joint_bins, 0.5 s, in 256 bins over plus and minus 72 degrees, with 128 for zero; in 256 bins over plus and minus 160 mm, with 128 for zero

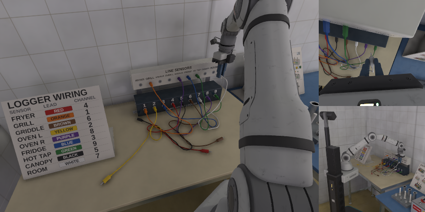R joints 51 47 66 2 66 -45, 490 -520 189, 3 2 -100, -12 -99 -2, 13. Torso joints 561. Base. Camera 70 199 568, 65 -49 -58, -63 -78 -5

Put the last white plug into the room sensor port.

127 138 112 127 132 155 1 128 128 128 128
